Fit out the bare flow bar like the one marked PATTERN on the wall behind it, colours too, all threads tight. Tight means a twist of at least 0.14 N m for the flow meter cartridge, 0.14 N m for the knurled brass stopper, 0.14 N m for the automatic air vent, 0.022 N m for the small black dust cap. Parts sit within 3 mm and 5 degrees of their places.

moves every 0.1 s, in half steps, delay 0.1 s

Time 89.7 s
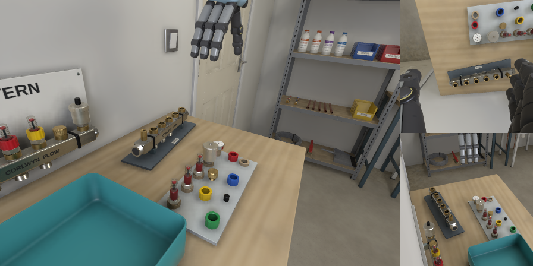C527 R513514407500600500441499419152t500408676i530590678m500590678r470590678e584392333

hold
Ri500503499r500503499
Ri500513494r500513494
Ri500520490r500520490
Ri500528482r500528482
Ri500522485r500522485
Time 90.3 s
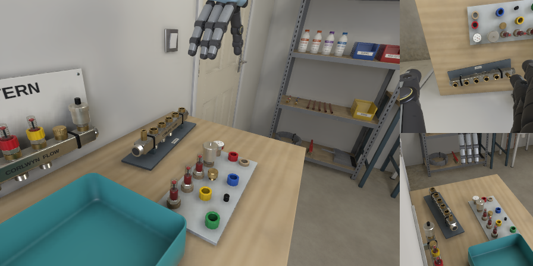C527 R513514407500600500441499419152t500408676i530605671m500590678r470605671e584392333

Ri500515489r500515489
Ri500507494r500507494
hold
Ri500501499r500501499
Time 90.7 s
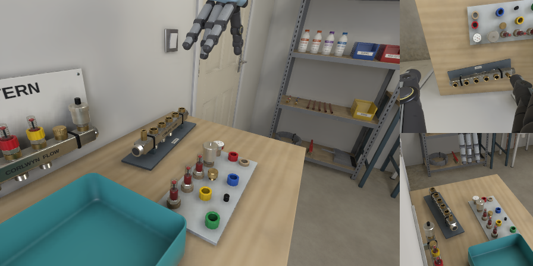C527 R513514407500600500441499419152t500407676i530623659m500590678r470623659e584392333

R499498493t500504500m500497500
R500496482501498502500t500507500m500493500
R499502467504496502500t500510500m500490500
R498512457504496502500t500511500m500490500
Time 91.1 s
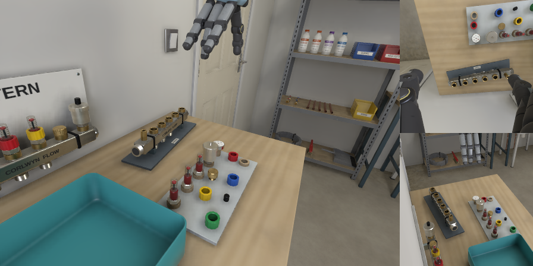C527 R513513405499600500442500419149t500413676i530622659m500585679r470622659e585391331

R499526452503496503500t500510499m500490499
R499534449501496504500t500508499m500489499
R500540446501494504500t500506499m500489499
R497540446503494503500t500506500m500490500
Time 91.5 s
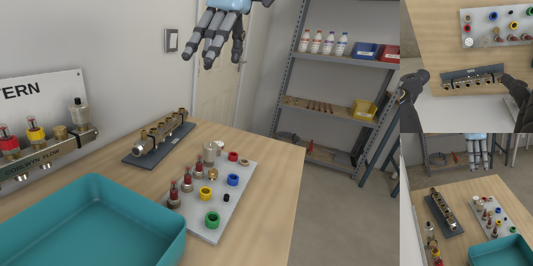C527 R513519395497600502444500417124t500424676i530623659m500571678r470623659e586388327

R498544447504494505500t500507500m500490500
R499546449502494506500t500508500m500489500
R499548452502494506500t500508500m500488500
R497548453501494504500t500509500m500488500
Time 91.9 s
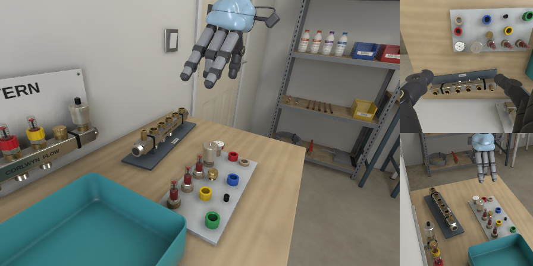C527 R512529384494600504448500414104t500431676i530623659m500559678r470623659e586387323

R499550454501494504500t500509500m500488500
R500550456501494504500t500509500m500488500
R500552459502494506500t500509500m500488500
R498554460502494506500t500509500m500488500
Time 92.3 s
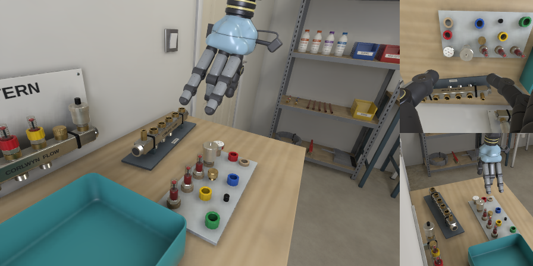C527 R512539375490599505452500412081t500440676i530623659m500545678r470623659e584388323

R499556462504494505500t500509500m500488500
R501558463503494503500t500509500m500495500
R500560466501494504500t500510500m500495500
R500560472502494506500t500511500m500497500
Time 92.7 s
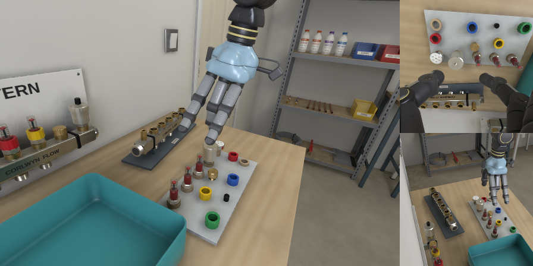C527 R512551367487599507456500410060t500450676i530623659m500533678r470623659e580390325

R500562474502496506500t500512500
R499564477501496504500t500512500
R499562483501494504500t500502499m500496499
R501558489501494504500t500508498i500499501m500485496r500499501
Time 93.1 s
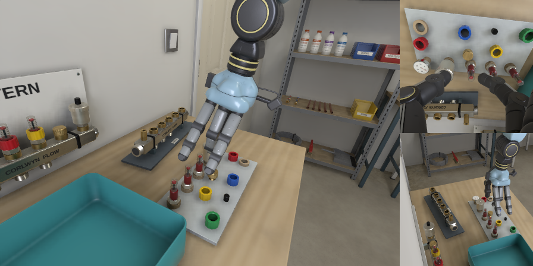C527 R511565362484598507459500409045t500462676i530623659m500531678r470623659e573394329

R502550493503496503500t500502500i500502498m500500501r500502498
R500542497503498503500t500504500
R500536500m500503501
R503528500t500502500i500503497m500504500r500503497
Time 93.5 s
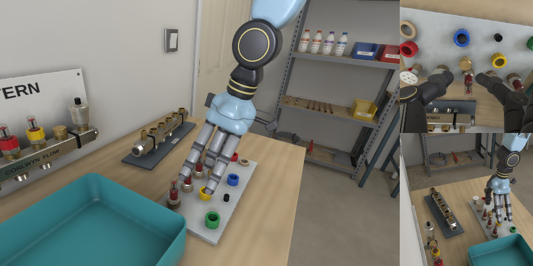C527 R511575361481598508461500408039t500466675i530622659m500528678r470622659e566400333

R501518502m500502500
Ri500504496r500504496
hold
R500500500
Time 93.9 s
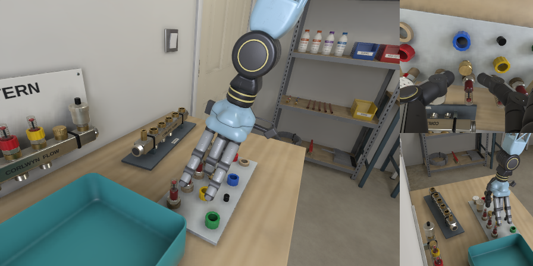C527 R512578361481598508461500408039t500467675i530622659m500530678r470622659e563403335

hold
R500512500
R501530502
R500538503
R500534503
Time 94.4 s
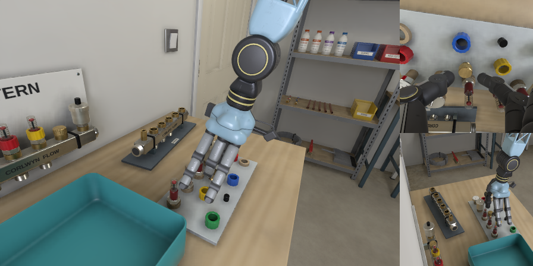C527 R512581361481598508461500408039t500467675i530622659m500530678r470622659e561405336

R501520502
hold
hold
Rt500499500i500503497r500503497
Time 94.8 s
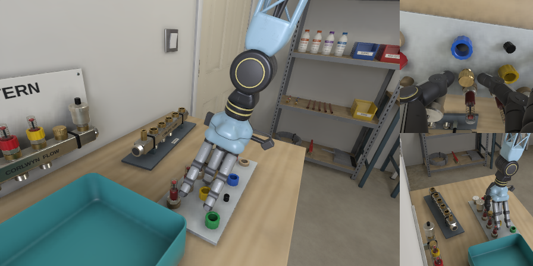C527 R512586361481598508461500408039t500467675i530622659m500530678r470622659e557408338

Rt500503500m500496500
Rt500504500m500495500
Ri500503497
Rt500504500m500495500
Rt500504500m500495500
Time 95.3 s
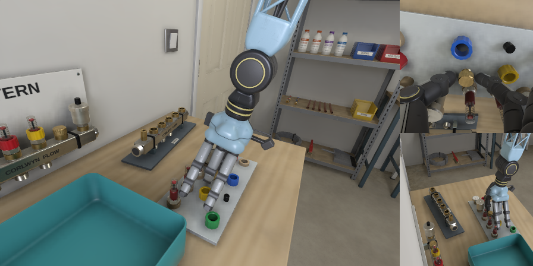C527 R512586361481598508461500408032t500470675i530621660m500525678r470621660e557408338

Rt500504500m500495500
Rt500504500m500495500
Rt500499500m500499499
Rt500505499i500502498m500491497r500502499
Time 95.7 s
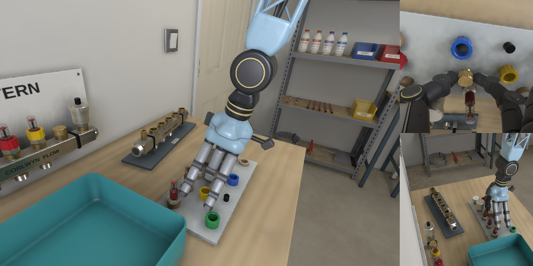C527 R512586361481598508461500408025t500473676i530621661m500521678r470621660e557408338

Rt500510496i500498501m500483493r500498502
Rt500514495i500495504m500479491r500493505
Ri500494505m500480492r500492506
Rt500514496i500495504m500480492r500492506
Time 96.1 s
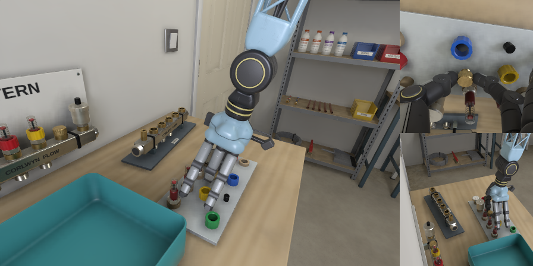C527 R512586361481598508461500408022t500474675i530614666m500520677r470617663e557408338

Ri500496503r500492505
Rr500492505
Rr500492505
Ri500498501r500492505
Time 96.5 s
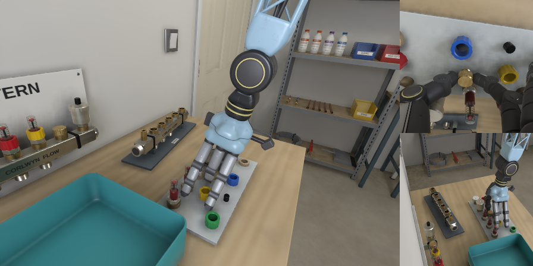C527 R512586361481598508461500408022t500475675i530610669m500520677r470608669e557408338

R500492500r500492505
R500482500
R502468499i500497501r500496502
R502458499i500496502
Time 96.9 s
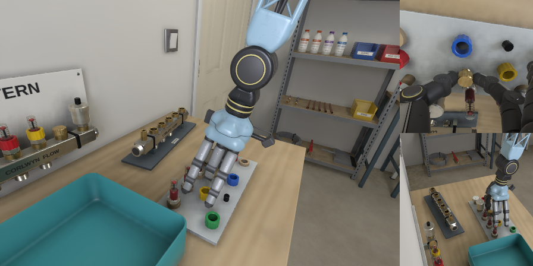C527 R512583361481598508461500408022t500475675i530607670m500520677r470600675e558407337

R500450500i500495503
R500448500i500494503r500498500
R491442518498504501500
R480436542500512500500r500497501
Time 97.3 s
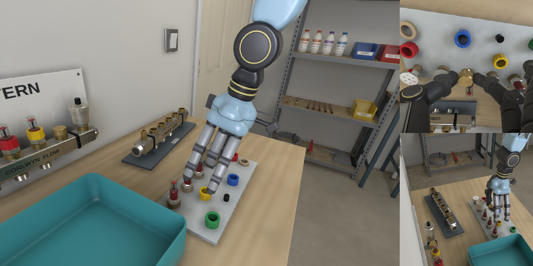C527 R512573361481598509461500408022t500475675i530601674m500520677r470597675e565401333

R468440568499518498500t500513495i500497501e522486492
R458454581499522498500i500496501e504500505
R453468591500522500500e491514518
R454476598501522502500e482520522
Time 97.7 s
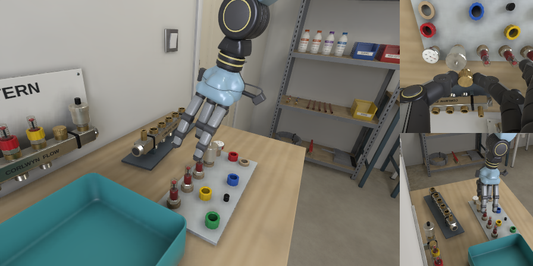C527 R504562375483598510449500414022t500475675i530596676m500520677r470595676e571398333

R452482596500522500500
R450486596500522500500
R451492598501522502500
R452494599503520500500
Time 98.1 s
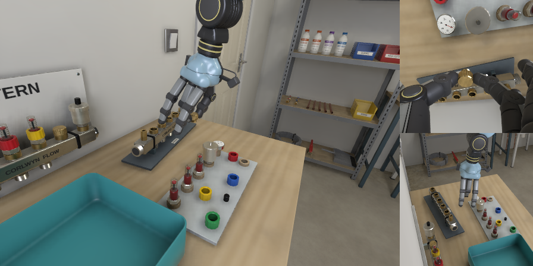C527 R494558396485598512436499423022t500475675i530595676m500520677r470595676e566403339

R452496596503520500500
R451500598503522500500
R454508592501520502500
R459514586501518502500
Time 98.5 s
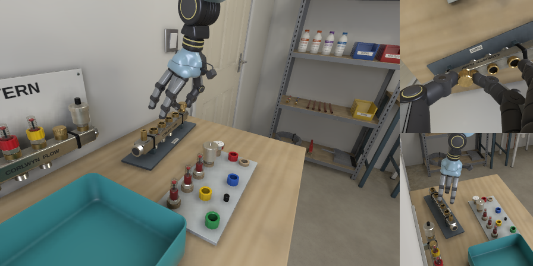C527 R484558416487598515425500434022t500475675i530595676m500520677r470595676e559413346

R468520568501516502500
R477524545503512500500
R488520523503508500500
hold
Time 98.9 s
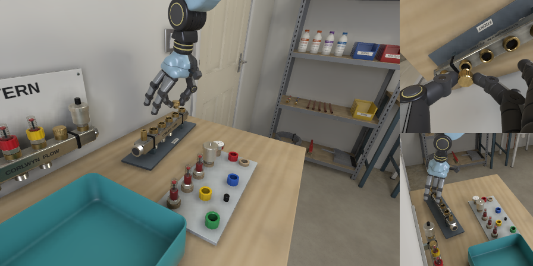C527 R478563429489598516419500442022t500475675i530595676m500520677r470595676e552424352

R500500500501500502500
hold
hold
R500510500
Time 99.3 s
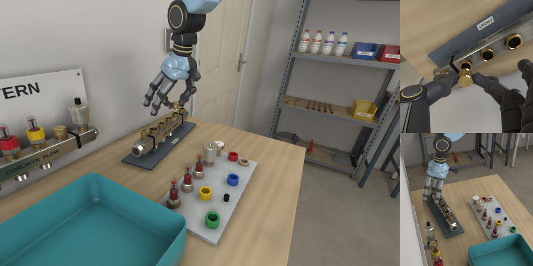C527 R478563429488598517418500443022t500475675i530595676m500520677r470595676e551425353

R500526500
R500532500
R497522500
R499508498
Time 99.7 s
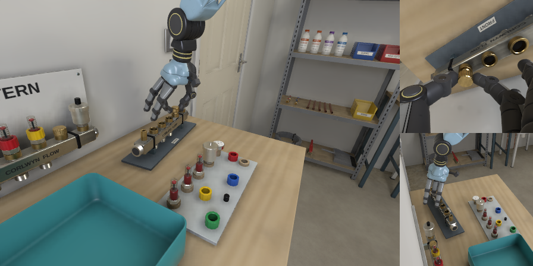C527 R478568429488598517418500442022t500475675i530595676m500520677r470595676e550428354

R500504497
hold
hold
R499504498500522500500
R499502498500556500500
